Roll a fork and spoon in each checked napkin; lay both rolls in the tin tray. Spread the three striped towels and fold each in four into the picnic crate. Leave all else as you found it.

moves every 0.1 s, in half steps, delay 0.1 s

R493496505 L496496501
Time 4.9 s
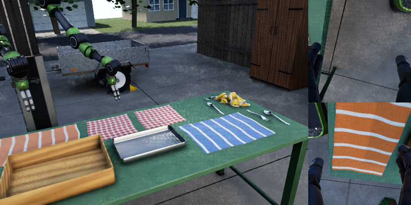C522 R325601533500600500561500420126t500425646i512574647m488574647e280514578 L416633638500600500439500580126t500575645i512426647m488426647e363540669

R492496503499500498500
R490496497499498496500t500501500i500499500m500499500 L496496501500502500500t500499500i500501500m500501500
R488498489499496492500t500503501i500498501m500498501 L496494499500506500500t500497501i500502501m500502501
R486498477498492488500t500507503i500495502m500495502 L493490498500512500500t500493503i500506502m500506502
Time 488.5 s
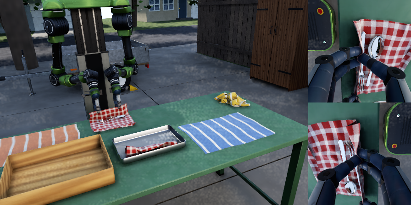C522 R399642593506599485464516592000t500495646i512504647m488504647e317604662 L431642605506599485537484408000t500506642i512494645m488495645e445605711

hold
hold
hold
hold
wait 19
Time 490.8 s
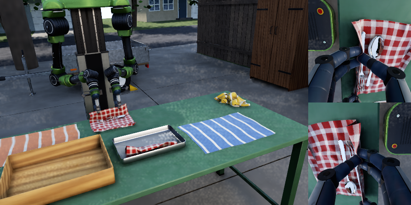C522 R399642593506599485464516592000t500495646i512504647m488504647e317604662 L431642605506599485537484408000t500506642i512494645m488495645e445605711

hold
hold
hold
hold
hold
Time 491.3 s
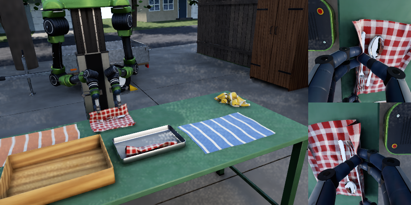C522 R399642593506599485464516592000t500495646i512504647m488504647e317604662 L431642605506599485537484408000t500506642i512494645m488495645e445605711

hold
hold
hold
hold
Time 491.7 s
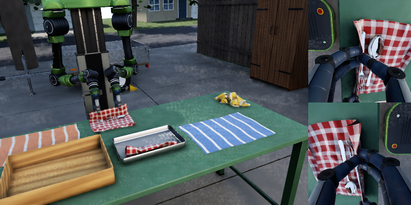C522 R399642593506599485464516592000t500495646i512504647m488504647e317604662 L431642605506599485537484408000t500506642i512494645m488495645e445605711

hold
hold
hold
hold
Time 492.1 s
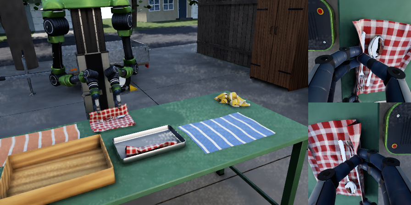C522 R399642593506599485464516592000t500495646i512504647m488504647e317604662 L431642605506599485537484408000t500506642i512494645m488495645e445605711

hold
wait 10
R501496497505502502500 L501496497505498502500
R504494492512502504500 L504492494512498504500
R505490485517502507500 L506488487517500507500
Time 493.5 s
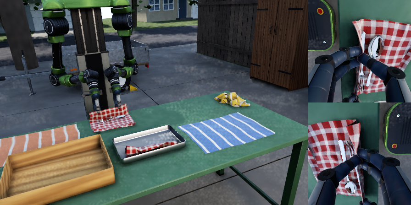C522 R399642593506599486464515592000t500495646i512504647m488504647e318604662 L431641605505599486537485408000t500506642i512494645m488495645e445605711

R506490481522502507500 L509486482522500507500
R508492480522502509500 L510486480522500509500
R507494478525502510500 L510488480525500510500
R507496478525502510500 L510492480525500510500
